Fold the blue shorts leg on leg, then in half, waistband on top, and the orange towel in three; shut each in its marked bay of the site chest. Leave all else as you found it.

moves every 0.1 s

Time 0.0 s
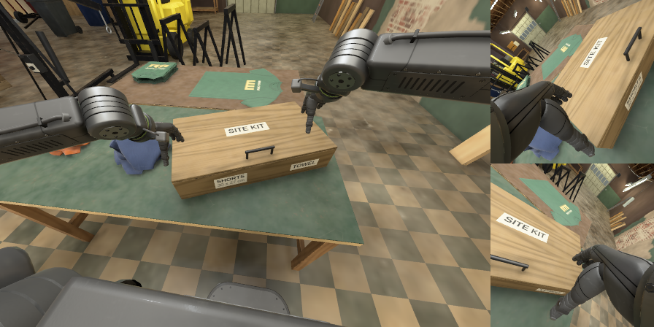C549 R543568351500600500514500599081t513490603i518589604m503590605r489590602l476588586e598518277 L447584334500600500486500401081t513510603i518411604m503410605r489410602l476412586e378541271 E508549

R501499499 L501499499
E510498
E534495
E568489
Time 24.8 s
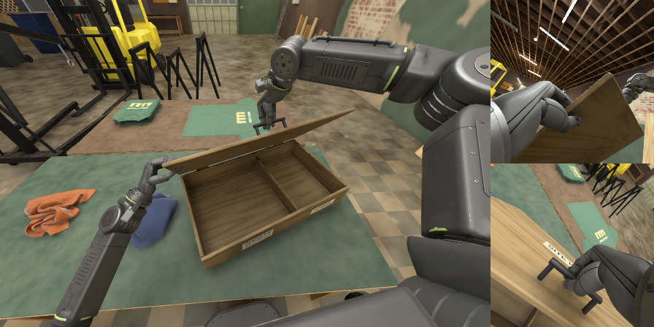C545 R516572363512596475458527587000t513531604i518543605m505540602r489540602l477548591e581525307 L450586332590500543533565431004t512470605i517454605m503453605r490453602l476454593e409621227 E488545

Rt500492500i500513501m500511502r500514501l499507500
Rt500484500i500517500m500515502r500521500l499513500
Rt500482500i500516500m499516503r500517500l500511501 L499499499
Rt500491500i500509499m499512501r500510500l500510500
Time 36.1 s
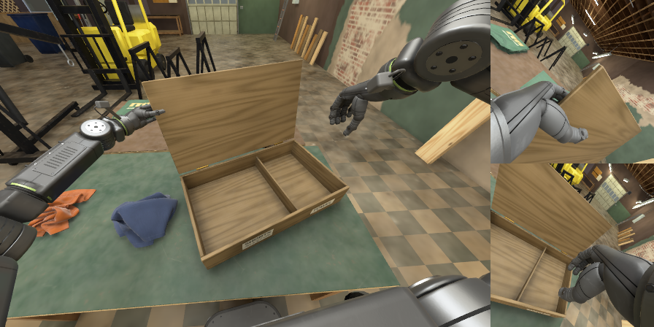C545 R556553333500600500479500598034t513516605i518562605m503562605r489563602l477565592e620534269 L424569386590500543543485411050t513491604i517429605m503429605r490430603l477428592e391571271 E488545

L496500505i500501500
L497500505497500499500
L497501505
L497501505497499499500
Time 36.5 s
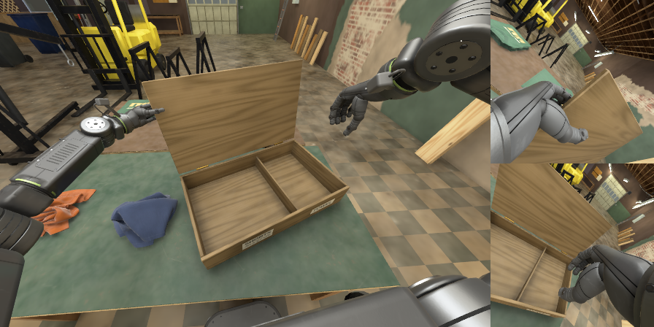C545 R556553333500600500479500598034t513516605i518562605m503562605r489563602l477565592e620534269 L423570388590500543542481411049t513491604i517430605m503430605r490430602l477428592e393570273 E488545

L497501504
L498500503498500499500
L498500502
hold
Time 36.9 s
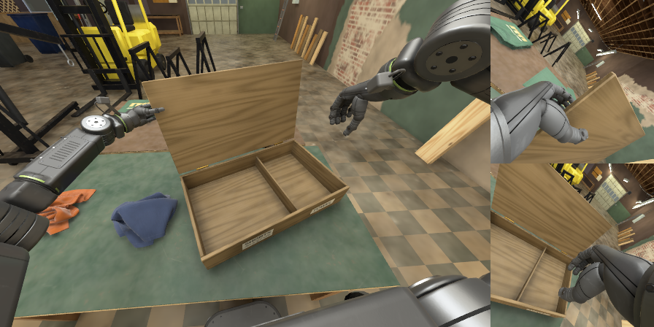C545 R556553333500600500479500598034t513516605i518562605m503562605r489563602l477565592e620534269 L422570390590500543542478412049t513491604i517430605m503430605r490430602l477428592e394570275 E488545

hold
hold
R500504500t500497500i500503500m500503500r500502500l500502500 L491499494t500502500i500498500m500498500r500498500l500499500
R500509501t500492500i500508500m500508500r500508500l500508500 L480499489
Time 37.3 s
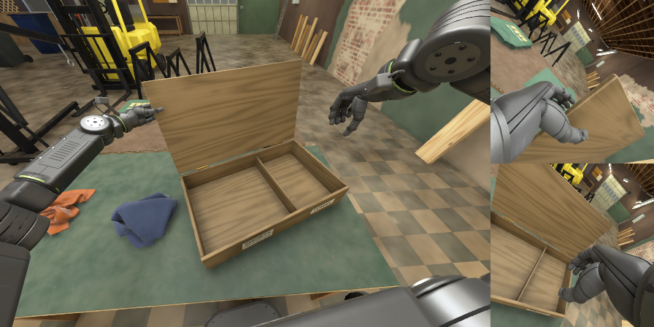C545 R556554333500600500479500598036t513515605i518564605m503564605r489564602l477566592e620534269 L420570389590500543542478412051t513492604i517429605m503429605r490429603l477428592e394570275 E488545

R500516503t500491500i500509500m500509500r500509500l500507500e501509504 L467499481
R500520503e502514505 L461499475l500499500
R501523504l500503500e502516505 L466500467
R501525504e502517504 L475500461l500499500
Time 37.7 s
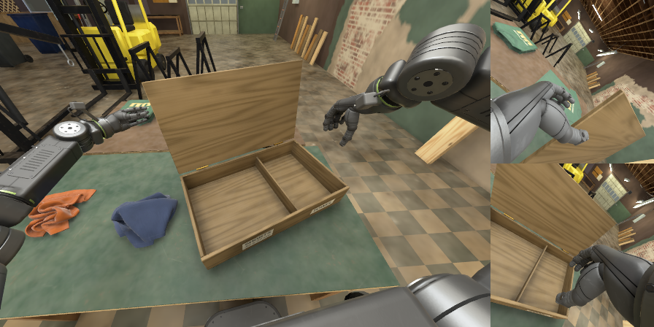C545 R556561335500600500479500598052t513507605i518572605m503572605r489572602l477574592e621539270 L409571381590500543542478412053t513493604i517428605m503428605r490428602l477426592e388571268 E488545

R502526505 L485503453
R502526505 L491505446
R502526505l500501500 L495507442
R501525505 L497509442
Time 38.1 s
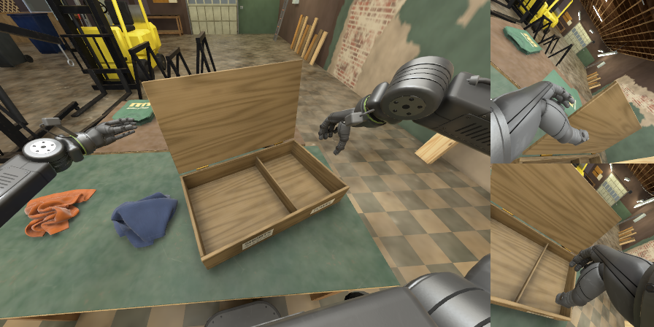C545 R556570337500600500479500598052t513507605i518572605m503572605r489572602l477575592e621544270 L405573363590500544543478412053t513493604i517428605m503428605r490428602l477426592e378572250 E488545

R502523504 L498510449500501502500e486504454
R502521504501499500500 L498510458500502504500
R502519504501497500500 L497509467501504509500
R501519504501496500500 L497508473501506513500
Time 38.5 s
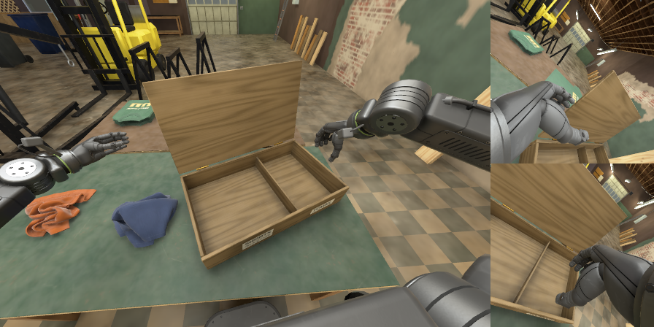C545 R557578339500600501477499597052t513507605i518572605m503572605r489572602l477575592e622547270 L404577349591506542542481411053t513493604i517428605m503428605r490428602l477426592e374572236 E488545

R501518503502496501500 L496508476502506516500
R502517503502496501500 L497508477502506517500
R502517502502496501500 L497508477502506517500
R502516503502496501500 L497508477501507517500
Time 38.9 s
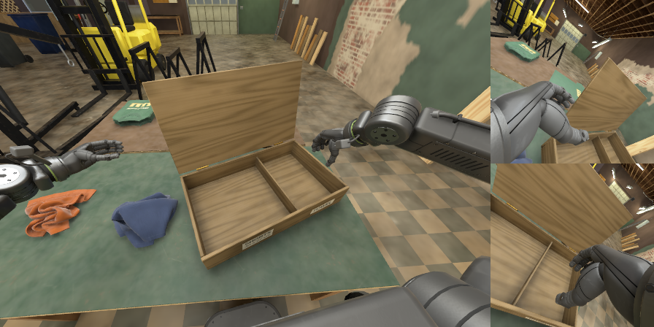C545 R557585341499600503472497596052t513507605i518572605m503572605r489572602l477575592e623550269 L403580341590524536539492408053t513493604i517428605m503428605r490428602l477426592e372569229 E488545

R501516503502495501500 L496508478501506517500
R501516503502495501500 L497508479501506517500
R501516502502495501500 L497509479502506517500
R502516502502496501500 L498509480502506517500
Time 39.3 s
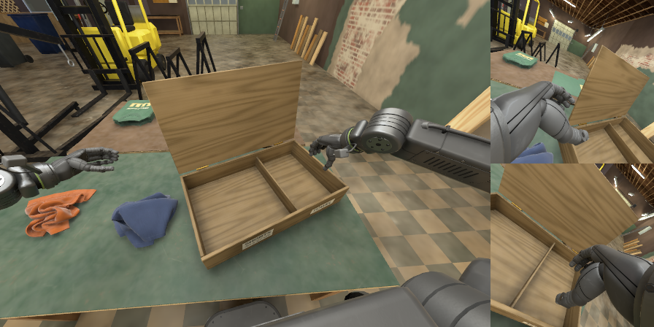C545 R557590342498600505467495594052t513507605i518572605m503572605r489572602l477575592e623552268 L402584333586541530533500406053t513493604i517428605m503428605r490428602l477426592e371566224 E488545

R502516502502496501500 L498509481501506517500
R502515503502496501500 L498509481501506517500
R502515503502496501500 L497510482501506517500
R501514503502496501500 L498510483501506516500
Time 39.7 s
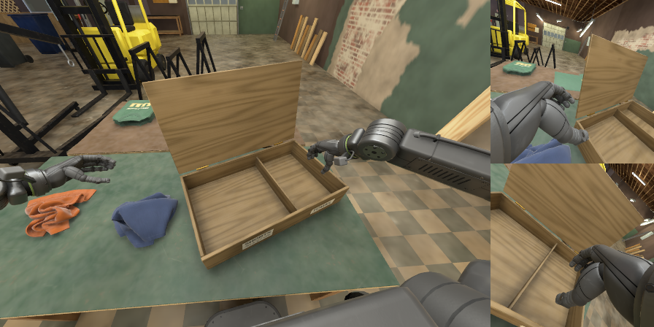C545 R558596344496600507462492592052t513507605i518572605m503572605r489572602l477575592e623554267 L400588327578558525525508404053t513493604i517428605m503428605r490428602l477426592e371562220 E488545

R501514502502495500500 L498510484501506516500
R501513502502495500500 L499510484502506517500
R501513502502496501500 L499510485502506517500
R502512502501496501500 L499510485501506517500
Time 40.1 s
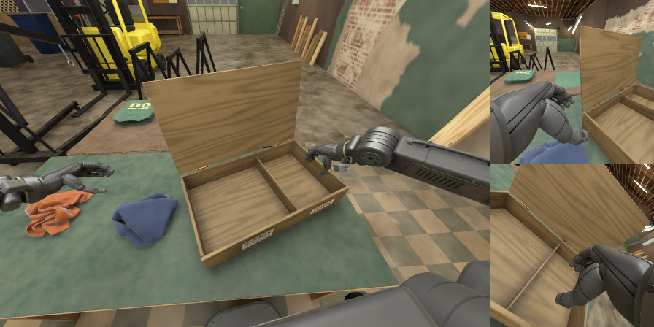C545 R558601345495600509457490590052t513507605i518572605m503572605r489572602l477575592e623554267 L399593322566572521516514402053t513493604i517428605m503428605r490428602l477426592e370558216 E488545

R502512502501496501500 L499511486501506517500
R501511501502495501500 L499512487501506517500
R501511501502496501500 L499512488502506517500
R501510501502496501500 L500512489501506517500
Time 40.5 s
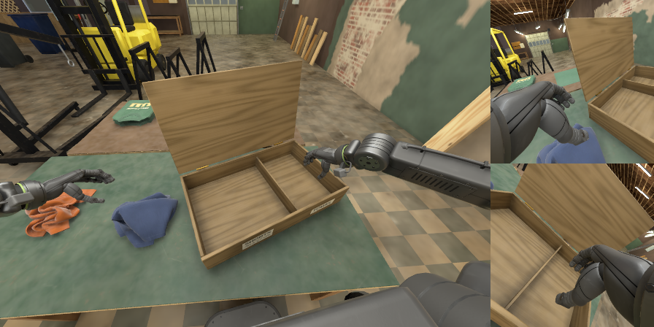C545 R558605346494599510452488587052t513507605i518572605m503572605r489572602l477575592e623555267 L398597318551584518506518402053t513493604i517428605m503428605r490428602l477426592e371556214 E488545

R501509501502496501500 L500511490501506517500
R501508501502495501500 L500512491501506517500
R501507501502495501500 L500512492502506516500
R501507501502496500500 L500513493502506516500
